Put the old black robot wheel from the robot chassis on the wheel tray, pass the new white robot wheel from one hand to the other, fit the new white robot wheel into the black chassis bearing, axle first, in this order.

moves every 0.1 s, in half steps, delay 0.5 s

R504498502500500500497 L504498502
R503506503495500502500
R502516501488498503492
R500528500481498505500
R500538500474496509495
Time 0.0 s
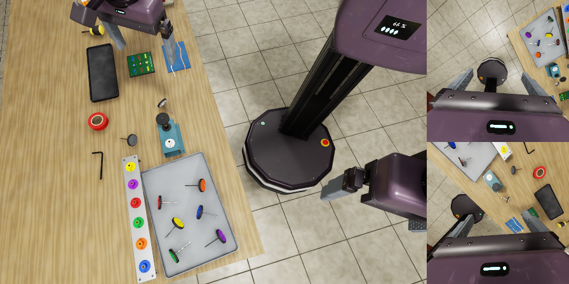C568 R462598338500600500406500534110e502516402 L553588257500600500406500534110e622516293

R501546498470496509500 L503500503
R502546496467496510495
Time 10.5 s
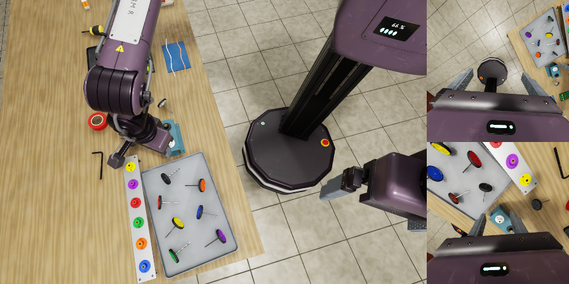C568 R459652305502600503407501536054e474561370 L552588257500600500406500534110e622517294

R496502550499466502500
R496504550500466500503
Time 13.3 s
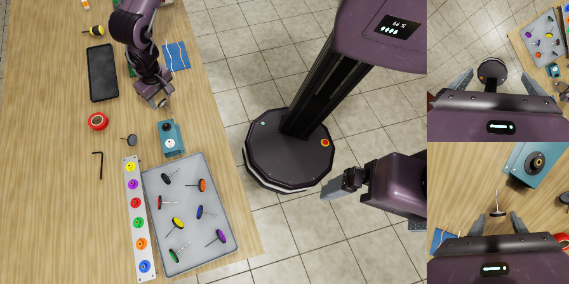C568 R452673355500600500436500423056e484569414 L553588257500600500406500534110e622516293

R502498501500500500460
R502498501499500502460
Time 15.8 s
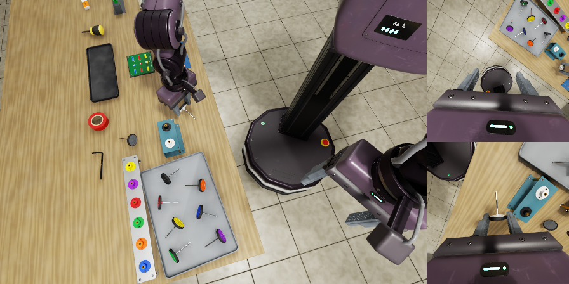C568 R472660342500600500439500421039e483569411 L546602263484599498428490569083e632521283

R544514414500494500500e489498390 L487530516496532514500
R540516417e497496396 L488530517496532514494
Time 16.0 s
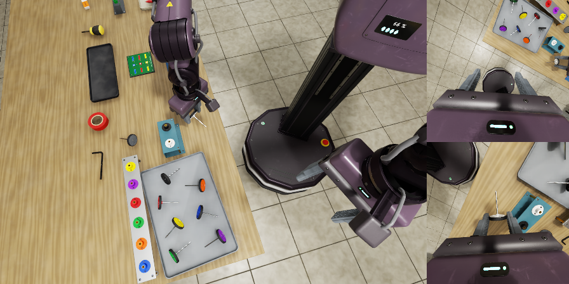C568 R482660333499600500441500420039e480569405 L543607265477597499441487580078e633522282

R536524431500496500500 L488530517496532514500
R532534446 L488530519496532514495
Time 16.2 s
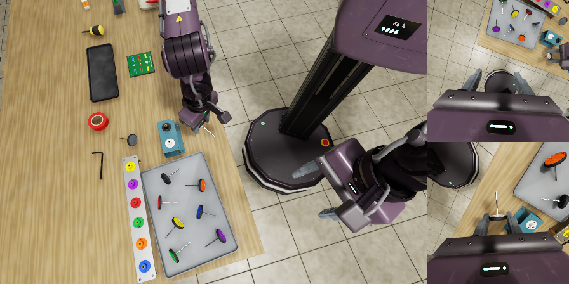C568 R487660326500600500442499419039e477569395 L542610266474596500449486585072e634524280

R523534466 L488532519496532514500e492518492
R516528483 L486532518494532513494e490518493
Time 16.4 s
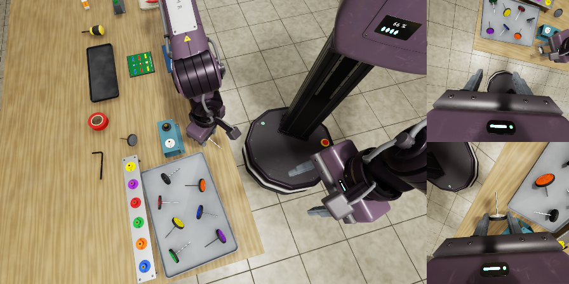C568 R494662314500600500444500417039e474569384 L539614268469595503464485592067e635526278

R509516495 L485530520494532513500
L488530519496532514495
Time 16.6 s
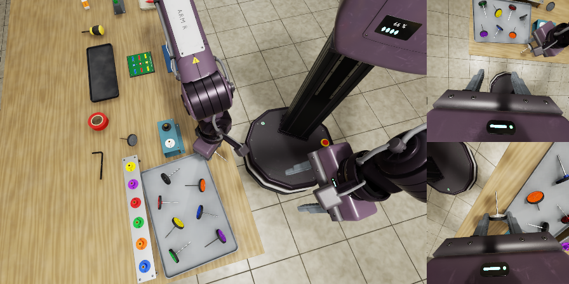C568 R497663307500600500445500417039e474569372 L538617270466594505473485595061e635528277

L488532517496532514500
L488532517497532512493
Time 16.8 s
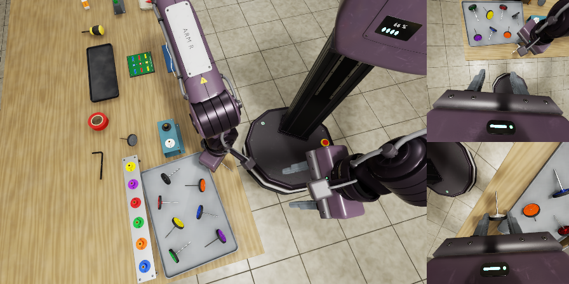C568 R501669299500600501446500416039e475570363 L536622272461592509490486598056e636530275

L488534519495532511500
R502498501 L485534520494532513495
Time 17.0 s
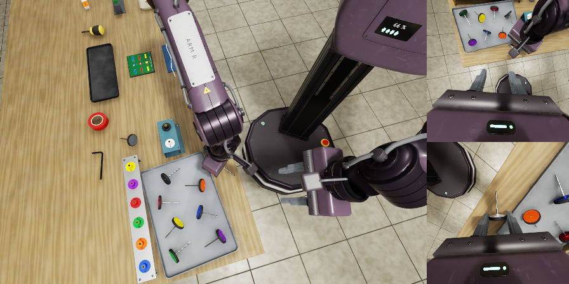C568 R502672298500600500446500416039e476571360 L534625274458590513503488599050e635532275

L487534520496530514500e477526497
L490532518497528512497
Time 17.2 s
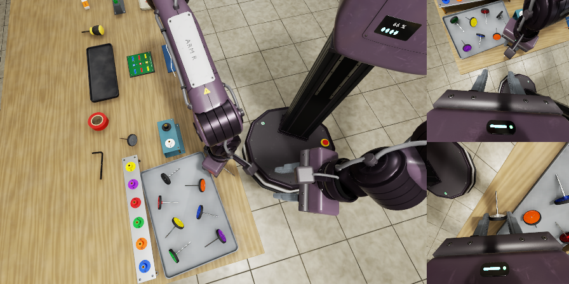C568 R502672298500600500446500416039e476572359 L532629276455588517516489598045e634535273

L492524514496522509500
L495516511498514506500
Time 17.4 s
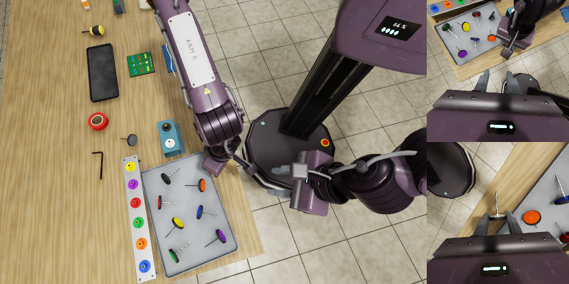C568 R502672298500600500446500416039e476572359 L531633277454586521529492595038e633538272

L499508506
hold
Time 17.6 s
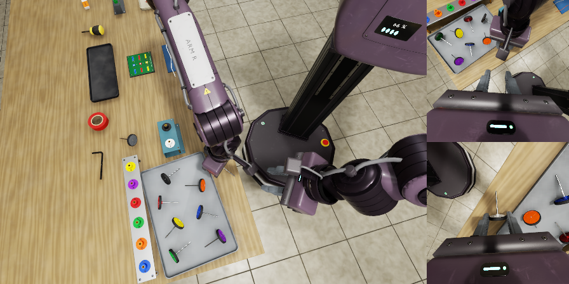C568 R502672298500600500446500416039e476572359 L529636279453585524538495592033e631541272

L504498502499500502500
hold
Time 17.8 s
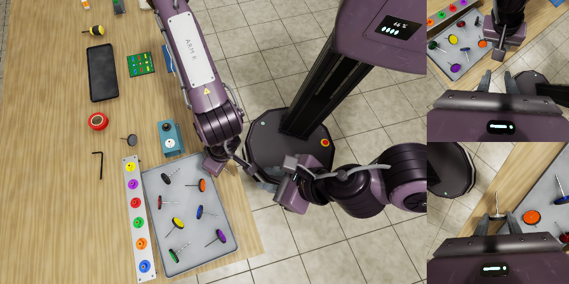C568 R502672298500600500446500416039e476571359 L527641281452583530550498586030e628543272

hold
L502498501
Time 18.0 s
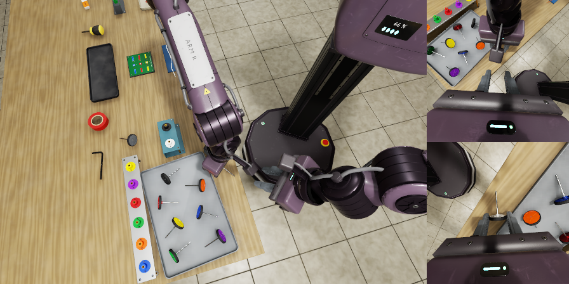C568 R502672298500600500446500416039e476571359 L526642282452582531554500584030e627545272

hold
R502502501498500499500
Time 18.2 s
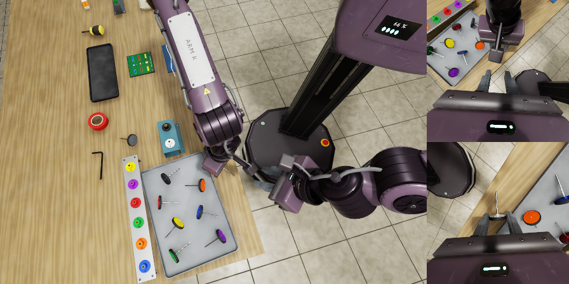C568 R502672298500600500446500416039e476571359 L526642282452582531554500584030e627545272

R502510501
R501514503
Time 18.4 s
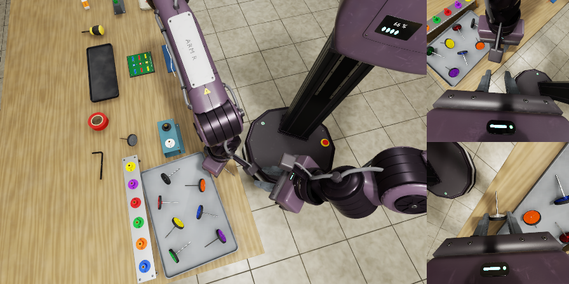C568 R502672298500600500446500416039e476571359 L526642282452582531554500584030e627545271

R501514503
R502510501498500499510
R502504501
hold
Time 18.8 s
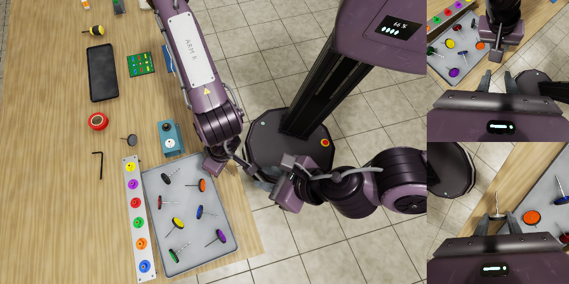C568 R502672298500600500446500416039e476571360 L526642282452582531554500584030e627545271

hold
hold
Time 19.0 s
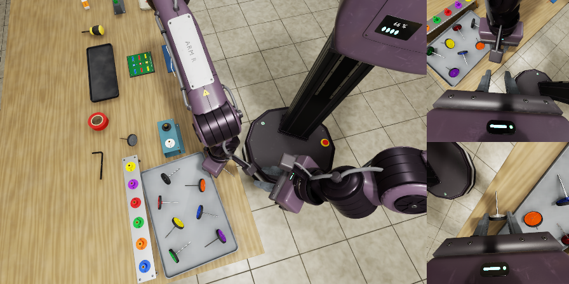C568 R502674298500600499446500416039e476572359 L526642282452582531554500584030e627545271

hold
hold
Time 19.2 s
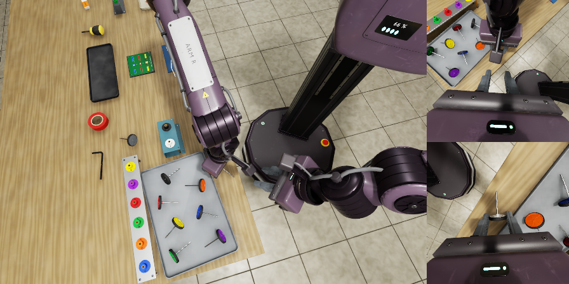C568 R502675298501600499446500416039e476573359 L526642282452582531554500584030e627545271

hold
hold
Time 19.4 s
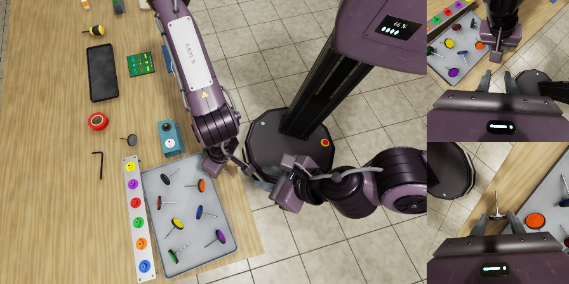C568 R502676298501600499446499416049e476573360 L526642282452582531554500584030e627545271

hold
R504476500496500494500
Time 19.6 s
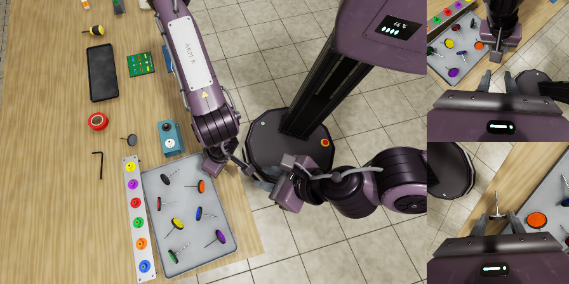C568 R502676298501600499446499416049e476573360 L526642282452582531554500584030e627545271

R507450499491500485500
R507426499487500479500
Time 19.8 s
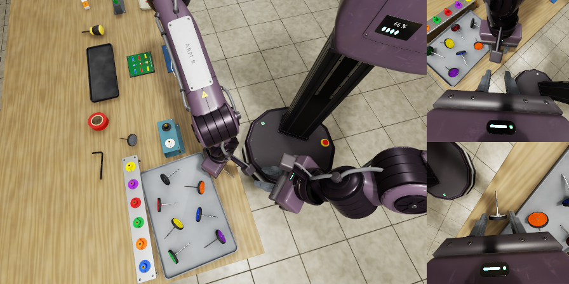C568 R502676298501600499446499416049e476573360 L526642282452582531554500584030e627545271

R506412501483500473500
R500414504480504470500
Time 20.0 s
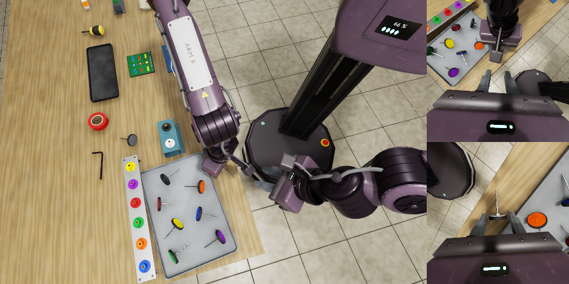C568 R502676298501600499446499416049e476573360 L526642282452582531554500584030e627545271

R494424508480508470503
R488438512482512471500
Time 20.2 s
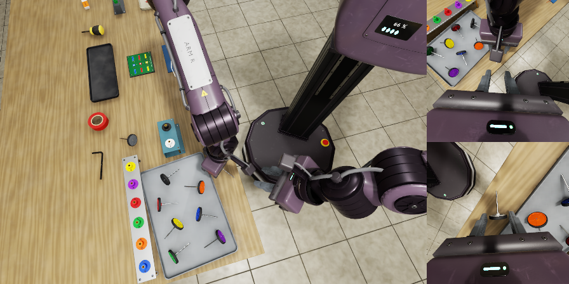C568 R502674298503600498446500416049e475572361 L526642282452582531554500584030e627545271

R485450515484514471505
R482454516484516471500
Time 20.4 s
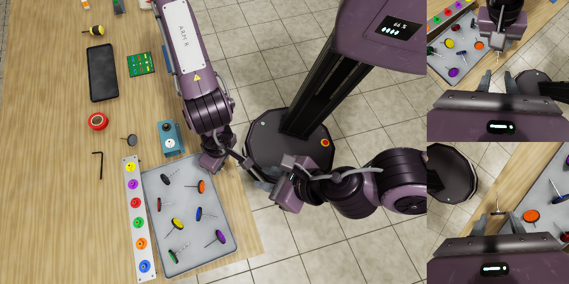C568 R503668297508599494446500416049e474570368 L526642282452582531554500584030e627545271

R479456517482516471500 L501500503
R479456519481516472500 L495512507
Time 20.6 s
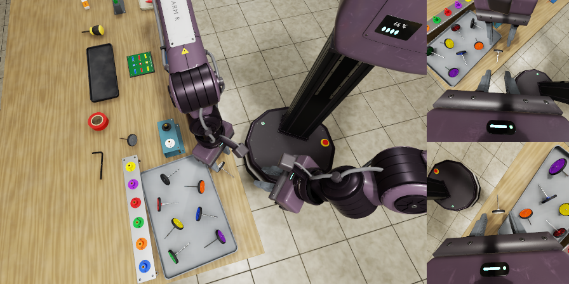C568 R502656298522596485445500417049e474569378 L526642282452582531554500584030e627545271

R479454519483516473504 L486526512
R479454519484516471500e521510546 L475544518
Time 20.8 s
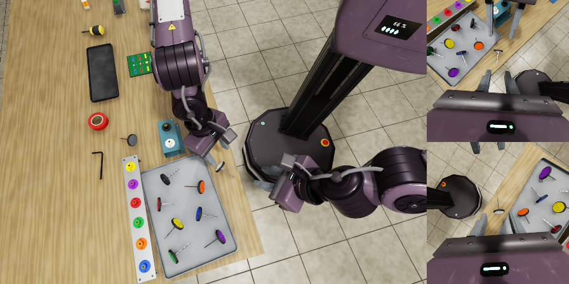C568 R501650299529593479442500418049e475568387 L526642282452582531554500584030e627545271

R477454518484516471500 L468558523e458562506
R477454518483516473500 L466560524e463570506
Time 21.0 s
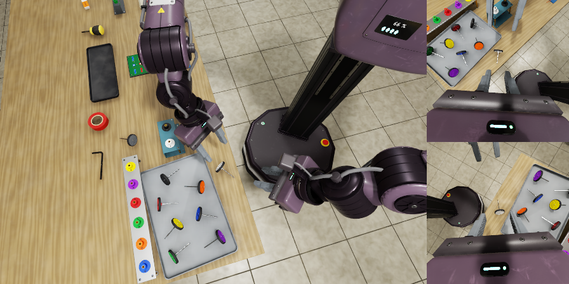C568 R499644301540586470436502423054e477568395 L526642282452582531554500584030e627545271

R481456518484514476500 L468556523500500500500e466570509
R487464514486510481500 L479544519e474558509
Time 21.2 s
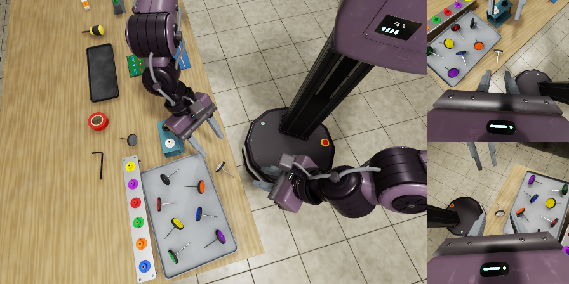C568 R496639303547579461432504427054e479568403 L526644283452582531554500584030e626546271

R492476509491506485503 L488528512e485546504
R498488506497504492500 L494512504e491526505
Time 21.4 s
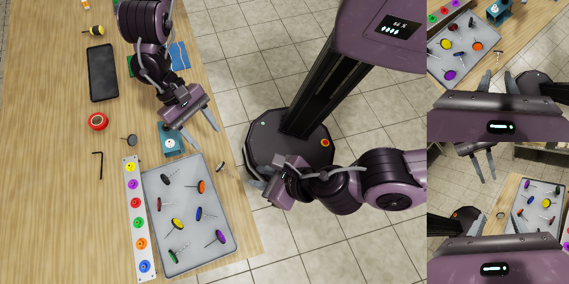C568 R493634305552571453428507431058e482569409 L523649284452582531554500584030e622550272

hold
hold
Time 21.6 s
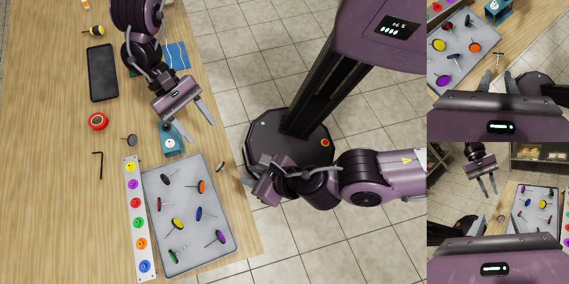C568 R491630306555564447425510434058e485570414 L520654287452582531554500584030e619558272

L503498503
R502498501
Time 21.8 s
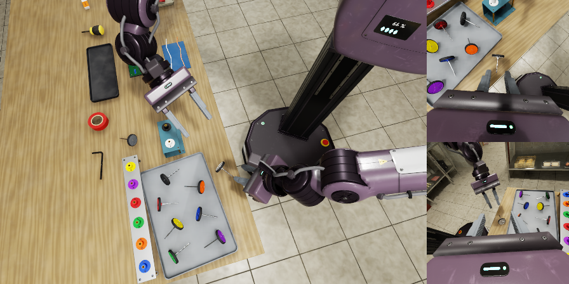C568 R488625308558555440423513438058e487570418 L515661289452582532554499584030e616564273

hold
hold
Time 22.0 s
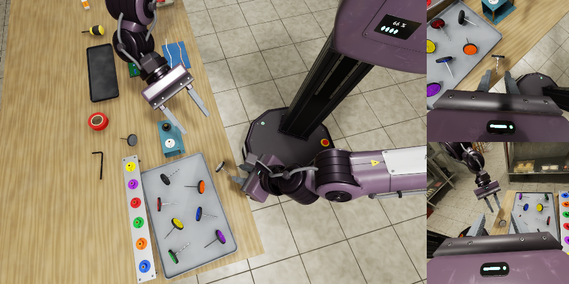C568 R488624309559552438422515439061e487571418 L514663290452582531554500584030e615567274

R504498502
hold
hold
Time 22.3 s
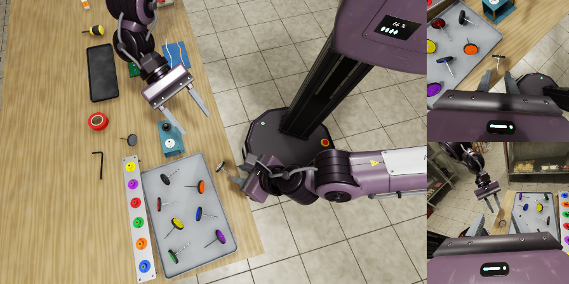C568 R488624309559552438422515439061e488571419 L514663290452582531554500584030e615567274

hold
L504496502
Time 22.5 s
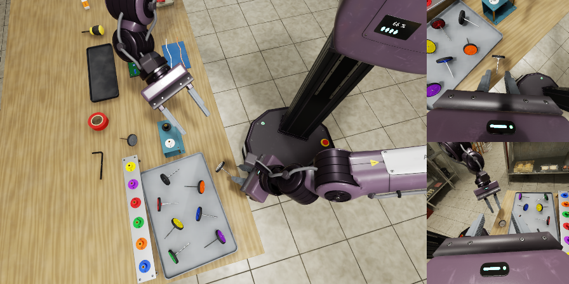C568 R487624309559552438422515439061e487571418 L514663290452582531554500584030e615567274

L506496502
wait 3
L494510504500500500496
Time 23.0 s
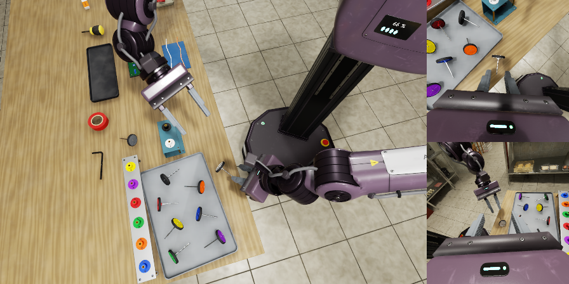C568 R488624309559552438422515439061e487571418 L514663290452582531554500584030e615567274

L487524510500500500494
L483534514
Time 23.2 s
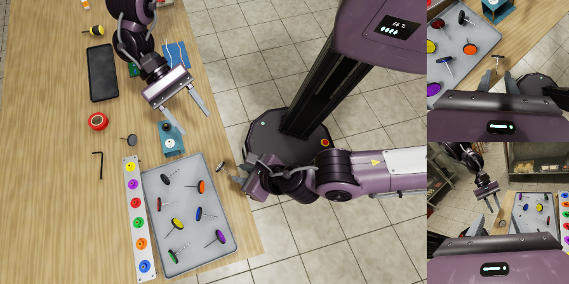C568 R487624309559552438422515439061e487571418 L515663290452582531554500584030e616567273

L479536513e478548521
L481534514e482554521
L485530515e482542523
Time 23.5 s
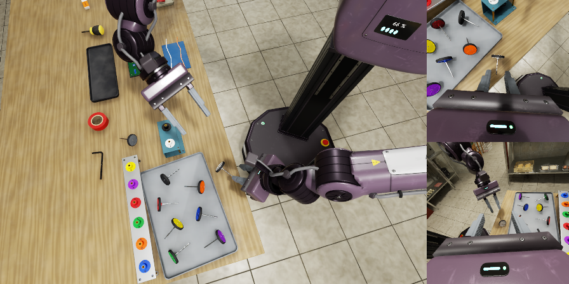C568 R488624309559552438422515439061e487571418 L515663290452582531554500584030e616567273

L488526512e480536522
L489520510
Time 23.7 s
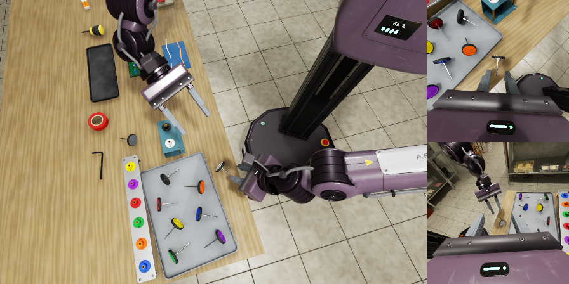C568 R488624309559552438422515439061e487571418 L513665291452582532554499584030e613569275

L496510505
hold
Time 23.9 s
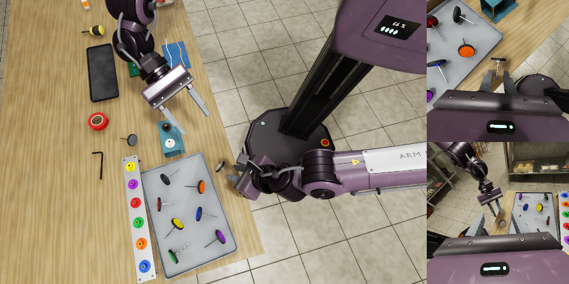C568 R487624309559552438422515439061e487571418 L510670292452582532554499584024e611574277

hold
L502498501499500502476
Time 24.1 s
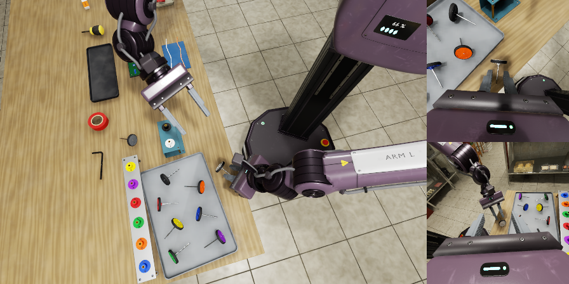C568 R487624309559552438422515439061e487571418 L508673294452582532554499584024e609579279

L502498501
L504500502500500500500
